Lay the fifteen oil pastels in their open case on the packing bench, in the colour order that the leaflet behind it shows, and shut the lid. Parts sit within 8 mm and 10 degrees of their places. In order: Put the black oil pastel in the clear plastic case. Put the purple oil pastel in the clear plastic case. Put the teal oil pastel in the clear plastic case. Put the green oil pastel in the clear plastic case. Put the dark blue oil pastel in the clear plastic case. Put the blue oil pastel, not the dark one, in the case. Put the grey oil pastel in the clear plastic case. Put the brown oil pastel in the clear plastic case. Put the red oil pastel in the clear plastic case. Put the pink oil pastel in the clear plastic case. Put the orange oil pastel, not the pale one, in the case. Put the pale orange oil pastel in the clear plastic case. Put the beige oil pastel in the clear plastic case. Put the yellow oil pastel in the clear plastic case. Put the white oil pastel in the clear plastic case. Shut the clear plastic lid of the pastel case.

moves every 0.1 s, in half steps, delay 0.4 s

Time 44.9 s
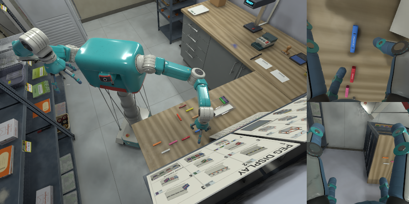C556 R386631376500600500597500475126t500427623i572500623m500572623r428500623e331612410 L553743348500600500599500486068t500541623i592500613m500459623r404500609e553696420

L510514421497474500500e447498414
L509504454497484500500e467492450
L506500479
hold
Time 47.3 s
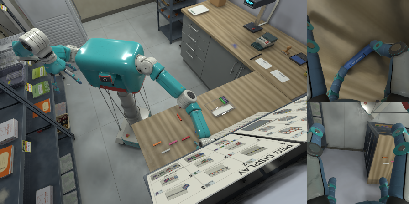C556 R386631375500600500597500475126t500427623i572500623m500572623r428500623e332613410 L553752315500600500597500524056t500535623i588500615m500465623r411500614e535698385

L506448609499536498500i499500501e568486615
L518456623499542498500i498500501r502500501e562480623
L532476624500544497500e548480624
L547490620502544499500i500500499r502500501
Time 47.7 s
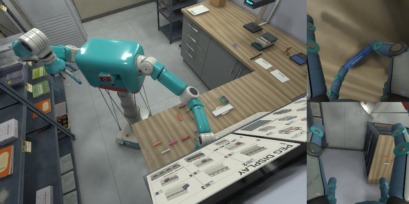C556 R386631375500600500597500475126t500427623i572500623m500572623r428500623e332613410 L553747325501600500599499512056t500535623i583500618m500466623r414500617e544698397

L558496615500544500500i499500500r503500501
L569498612499544498500i498500501r503500501
L575498607500542497500i497500502r503500502
L579500603500542497500
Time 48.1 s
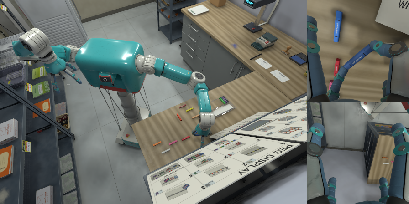C556 R386631375500600500597500475126t500427623i572500623m500572623r428500623e332613410 L561741353503600499597497476056t500535623i582500619m500466623r417500618e555693423

L583500598500544497500
L586502598500544497500
L586504598499544498500
L584508599497544497500r499500499e488498554
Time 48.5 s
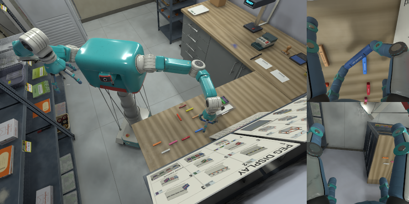C556 R386631376500600500597500475126t500427623i572500623m500572623r428500623e332613410 L575742373503600497587496450056t500535623i580500620m500466623r419500620e557690445

L578510599497544497500e487500547
L570510595500542497500e486508537
L560508588500536497500r501500500e486518527
L542506567499528498500
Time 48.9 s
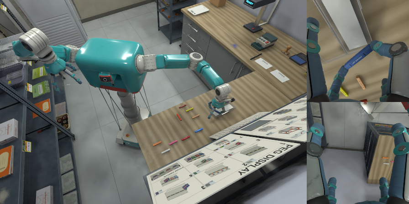C556 R386631376500600500597500475126t500427623i572500623m500572623r428500623e332613410 L593743394503600495566495425056t500535623i579500620m500466623r420500620e555688459

L524504542499518498500
L511502520
hold
hold
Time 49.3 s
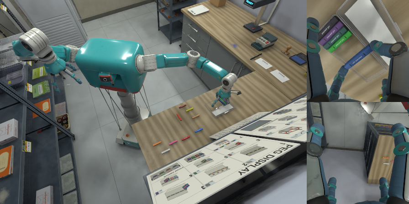C556 R386631376500600500597500475126t500427623i572500623m500572623r428500623e332612410 L606745412503600494544493410056t500535623i579500620m500466623r421500620e552690465

hold
hold
hold
hold
hold
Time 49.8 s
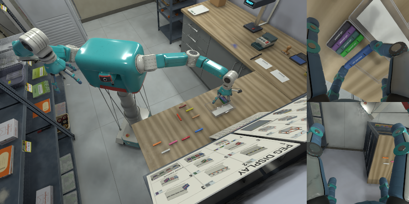C556 R386631376500600500597500475126t500427623i572500623m500572623r428500623e332612410 L607746414503600493541493409056t500535623i579500620m500466623r421500620e552690466

hold
L500512500
L501524502501500502500
L501526502
L501518502
L499510506
L499504506503500500500
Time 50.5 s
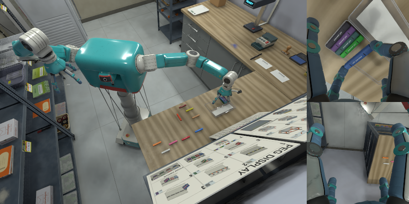C556 R386631376500600500597500475126t500427623i572500623m500572623r428500623e332612410 L607748414502600494541493409056t500535623i579500620m500466623r421500620e552691466

L500502503507500502500
L502502499509500505500t500495499m500507498
Lt500498500m500503500
Lt500501500m500499500
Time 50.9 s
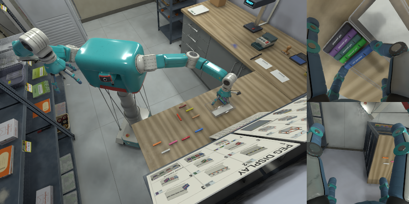C556 R386631376500600500597500475126t500427623i572500623m500572623r428500623e332612410 L607751415502600495541494409056t500535623i579500620m500466623r421500620e552692465

Lt500502500m500498500
Lt500503500m500497500
Lt500503500
Lt500502500i504500498m500497500r496500498
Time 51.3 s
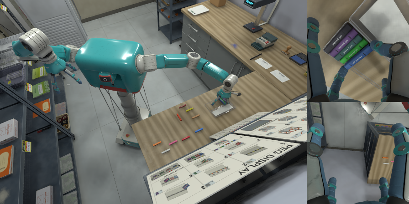C556 R386631376500600500597500475126t500427623i572500623m500572623r428500623e332612410 L608752415500600499541499409057t500536623i579500620m500465623r421500620e553691462

L500496500t500503500i510500494m500496500r491500495
L500486500i511500493r487500492
L497474497502502499500i509500493r488500492
L486468483502512499500i508500494r491500493
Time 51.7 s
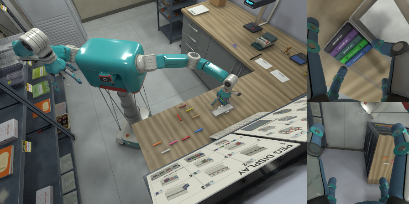C556 R386631376500600500597500475126t500427623i572500623m500572623r428500623e332612410 L608752415500600499541499409063t500539623i580500620m500462623r420500620e553691462

L469466466501524502500i506500495
L448468447500540500500i505500496e503494497
L428472432500554500500r497500497e502498496
L416480426500560500500i502500498
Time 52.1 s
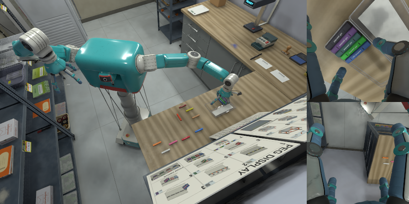C556 R386631376500600500597500475126t500427623i572500623m500572623r428500623e332612410 L606748413501600500538500407068t500541623i591500613m500459623r406500611e553689463

L408488428500564500500
L403494432498564501500
L400498435500564503500i502500498
L400502435501564502500
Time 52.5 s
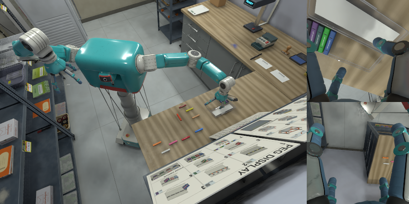C556 R386631376500600500597500475126t500427623i572500623m500572623r428500623e332613410 L592742400501600500502500400068t500541623i595500610m500459623r406500611e554688462

L401506434500564500500
L409510424498564501500
L425512414498564501500
L463510408498560501500
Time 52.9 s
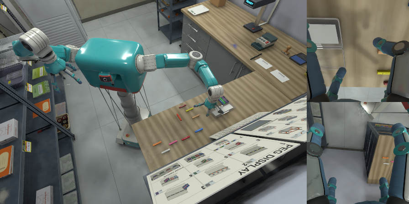C556 R386631376500600500597500475126t500427623i572500623m500572623r428500623e332613410 L568742384501600501450501414068t500541623i595500610m500459623r406500610e555687457

L497510412498554501500e503498409
L515506433500540500500e498504432
L518504462500524500500e498500460
L511500485498510501500
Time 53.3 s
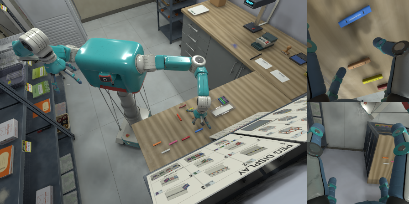C556 R386631376500600500597500475126t500427623i572500623m500572623r428500623e332613410 L555745366500600500416500445068t500541623i595500610m500459623r406500610e558685440

hold
hold
hold
L498512501
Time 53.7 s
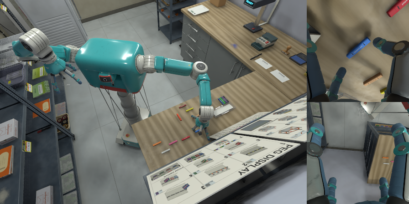C556 R386631376500600500597500475126t500427623i572500623m500572623r428500623e332613410 L558746358500600501409500459068t500541623i595500610m500459623r406500610e558685430

L498524501
L498530501500502500500
L498528501t500496500i502500498m500504500r498500498
L498518501t500495500m500505500
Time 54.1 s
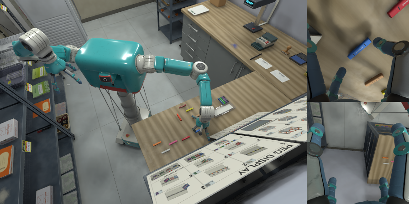C556 R386631376500600500597500475126t500427623i572500623m500572623r428500623e332613410 L558747358500600500409500459068t500541623i595500610m500459623r406500610e558686430

L498508501t500495500m500505500
Lt500498500m500502500
L501500502t500496499i501500499m500507499r498500498
Lt500493499i498500501m500510498r501500501
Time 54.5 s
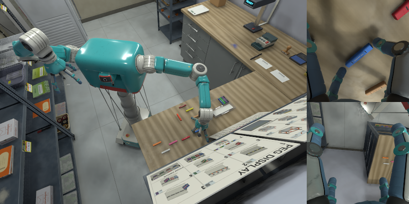C556 R386631376500600500597500475126t500427623i572500623m500572623r428500623e332613410 L558753358500600500408500460062t500537623i594500610m500462623r406500611e557688430

Li496500503r503500503
Lt500493499i496500503m500509498r504500503
Li497500502r504500503
L498490501r504500503
L498476501r504500503
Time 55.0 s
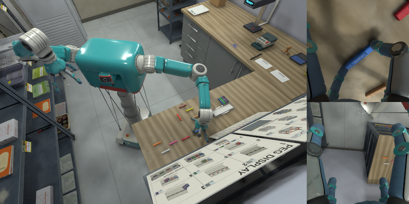C556 R386631376500600500597500475126t500427623i572500623m500572623r428500623e332613410 L558754358500600500408500460056t500535623i592500612m500465623r408500612e557689430

L493464511500492500500
L483460527500482500500i503500498r501500501
L482462554498468501500
L490464583500452503500e499502587
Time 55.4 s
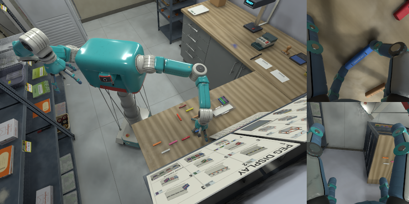C556 R386631376500600500597500475126t500427623i572500623m500572623r428500623e332613410 L557753358500600500408500460056t500535623i584500618m500465623r412500615e557688430

L519470596500442503500e492510597
L555480589498436501500
L580490579498436501500
L593496569498436501500
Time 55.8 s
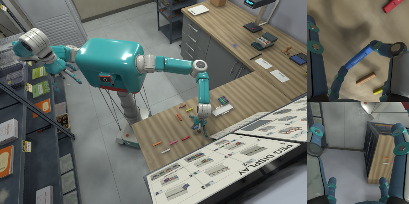C556 R386631375500600500597500475126t500427623i572500623m500572623r428500623e332613410 L555745366499600499417499444056t500535623i585500618m500465623r414500617e558686442

L598500562498436501500
L598504562498436501500
L595508565497436500500
L593510569497436500500
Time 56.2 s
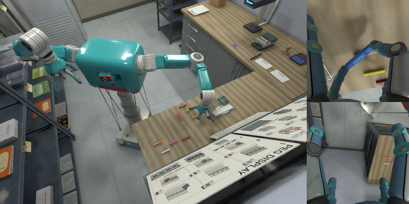C556 R386631376500600500597500475126t500427623i572500623m500572623r428500623e332613410 L567742384499600497452497412056t500535623i586500617m500465623r414500617e555687459

L584508571497440500500e487524516
L574510571499444498500e486534511
L556510562499452498500e489526509
L537506542500468500500e494506508
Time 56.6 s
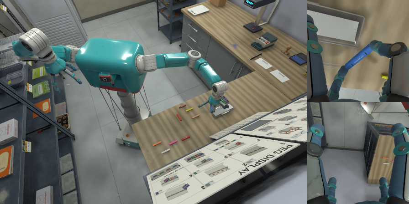C556 R386631376500600500597500475126t500427623i572500623m500572623r428500623e332613410 L588743398500600495499495400056t500535623i586500617m500465623r414500617e553689465

L519500523500484500500e498500504
L508500509502494499500
hold
hold
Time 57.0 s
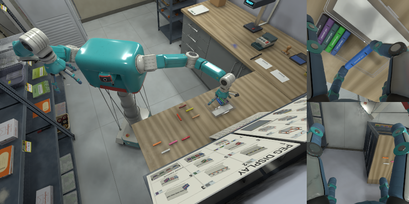C556 R386631376500600500597500475126t500427623i572500623m500572623r428500623e332613410 L603745411502600493536493407056t500535623i586500617m500465623r414500617e551693466

hold
L500510500
L503522500499502498500
L503526500
